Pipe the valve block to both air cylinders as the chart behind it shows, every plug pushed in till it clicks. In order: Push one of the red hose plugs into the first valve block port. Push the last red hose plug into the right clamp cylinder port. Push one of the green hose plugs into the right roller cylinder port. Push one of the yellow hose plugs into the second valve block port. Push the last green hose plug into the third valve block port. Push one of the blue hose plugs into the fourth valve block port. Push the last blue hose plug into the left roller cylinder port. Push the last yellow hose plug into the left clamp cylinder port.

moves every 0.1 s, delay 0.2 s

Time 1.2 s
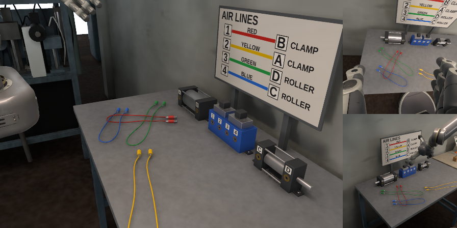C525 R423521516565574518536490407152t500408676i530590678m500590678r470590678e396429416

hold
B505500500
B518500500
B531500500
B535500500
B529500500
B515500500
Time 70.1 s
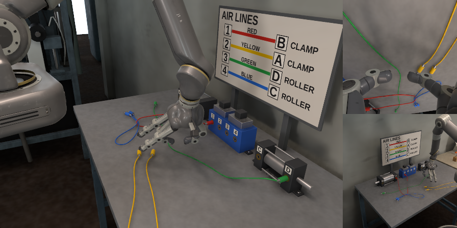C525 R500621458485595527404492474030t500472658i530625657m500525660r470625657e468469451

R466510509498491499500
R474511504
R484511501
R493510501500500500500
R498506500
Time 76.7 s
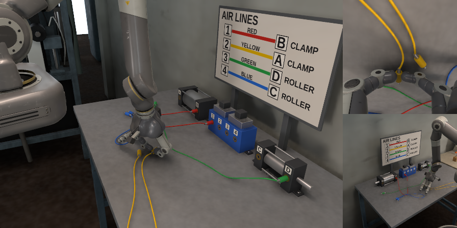C525 R481634465509596526418493557007t500482658i530629653m500513660r470624657e460472462

R532488515510510506500
R533492515511511507500
R532493515511511508500
R531495514511510508500e526509467
R530496514511510508500e522512474
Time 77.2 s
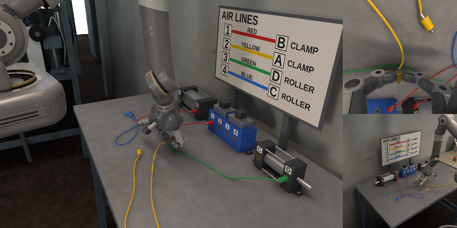C525 R496627473506592540431475568007t500482658i530629653m500513660r470624657e473466443

R529497514511510509500e520514477
R530497514511510509500
R531498515511509509500
R532498516511509509500
R532500515509508508500
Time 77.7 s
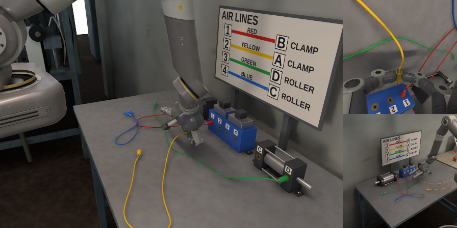C525 R513625482500583556451451572007t500482658i530629653m500513660r470624657e485473429

R530501514508507507500
R524505513506505505500
R518508509
R512508506501501501500
R508505504
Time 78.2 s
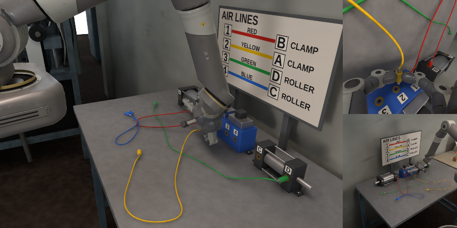C525 R528626490497574567467436569007t500482658i530629653m500513660r470624657e492484424

R504503502
hold
R500500500500500499500
hold
hold
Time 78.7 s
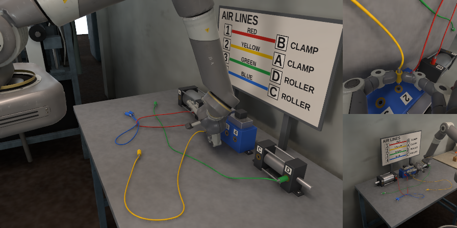C525 R531628491497574567467436569007t500482658i530629653m500513660r470624657e494489425

R503499501500500501500
R507498503
R508499504499499501500
R508499504499499501500
R507499504
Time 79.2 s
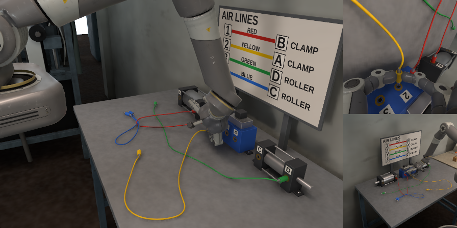C525 R533627492497574567468436569007t500482658i530629653m500513660r470624657e494489426

R507500503
R507500502
R507499503
R508499503500500500500
R509499503
